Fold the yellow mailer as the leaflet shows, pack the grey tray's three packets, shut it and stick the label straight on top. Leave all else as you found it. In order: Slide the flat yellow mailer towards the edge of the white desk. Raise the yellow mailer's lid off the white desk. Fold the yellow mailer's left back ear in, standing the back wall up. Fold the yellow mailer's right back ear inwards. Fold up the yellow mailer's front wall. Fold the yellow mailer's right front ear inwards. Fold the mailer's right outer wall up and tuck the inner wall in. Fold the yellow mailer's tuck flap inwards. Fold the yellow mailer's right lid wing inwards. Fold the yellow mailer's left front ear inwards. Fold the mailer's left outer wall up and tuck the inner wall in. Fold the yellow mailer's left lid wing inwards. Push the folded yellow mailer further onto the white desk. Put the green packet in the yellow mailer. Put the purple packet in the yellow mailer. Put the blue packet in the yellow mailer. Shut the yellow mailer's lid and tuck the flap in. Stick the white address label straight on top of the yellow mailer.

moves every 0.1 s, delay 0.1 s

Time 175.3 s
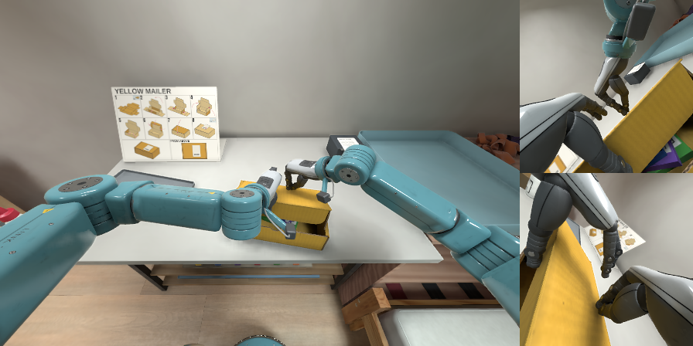C542 R527602341486598516434479572000t512544623i521548625m504551625e606577274 L512596327512593536471538412092t516506624i521400626m504399625e425564294 E500542

R499503498t504506498i499496498 L500509499497500501500
R499503498 L500510498496500501500
R499503498t504508497i499493497m501495498 L500510498494500502500t499498501
R499503498t504512495i499490496m501494497 L500509498494500502500
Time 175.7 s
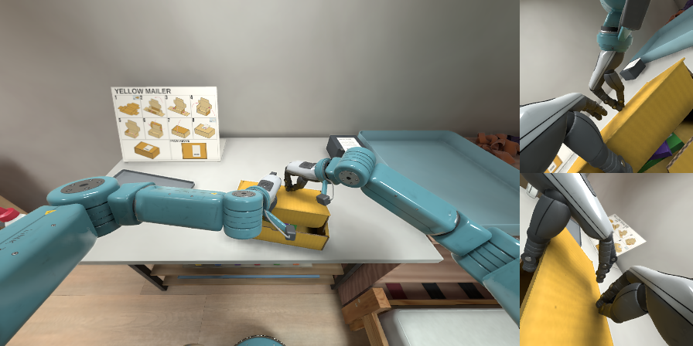C542 R527603340486598516434479572000t512545623i521550625m504551626e606578274 L511601325510595529471531409092t515507624i521400626m504399625e426565294 E500542

R500504498t504514494i498488495m501493496 L500508497494500502500
R500504498t504515494 L499508496493500502500
R500504499t504515493i498487494 L500506498495500502500t500496501
Rt505516493i500486494m500492496
